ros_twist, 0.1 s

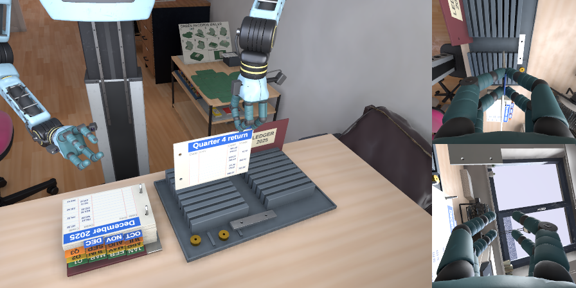R 461 -46 960, 79 57 22, -14 -18 97, 25, tips 18 -21 131, 19 21 131, -19 21 131, -19 -21 131. L 498 332 1021, 1 0 -100, 98 19 1, 0, tips 19 8 129, 19 -4 128, -19 -5 129, -19 7 129. Base. Camera 1111 73 1438, -77 23 -59, 25 97 6

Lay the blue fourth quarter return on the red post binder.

right_twist: {linear: {x: 0.037, y: 0.077, z: 0.138}, angular: {x: 0.49, y: -0.19, z: 1.08}}
right_gripper: {position: 0.026}
right_thumb: {thumb_x: 0.000, thumb_y: 0.000, thumb_z: 0.000}
right_index: {index_x: 0.000, index_y: 0.000, index_z: 0.000}
right_middle: {middle_x: 0.000, middle_y: 0.000, middle_z: 0.000}
right_ring: {ring_x: 0.000, ring_y: 0.000, ring_z: 0.000}
left_twist: {linear: {x: 0.003, y: -0.015, z: 0.227}, angular: {x: -0.04, y: -0.01, z: -0.15}}
left_gripper: {position: 0.000}
left_thumb: {thumb_x: 0.000, thumb_y: -0.010, thumb_z: 0.000}
left_index: {index_x: 0.000, index_y: 0.011, index_z: -0.010}
left_middle: {middle_x: 0.000, middle_y: 0.020, middle_z: -0.010}
left_ring: {ring_x: 0.000, ring_y: -0.011, ring_z: -0.010}
cmd_vel: {linear: {x: 0.000, y: 0.000}, angular: {z: 0.00}}
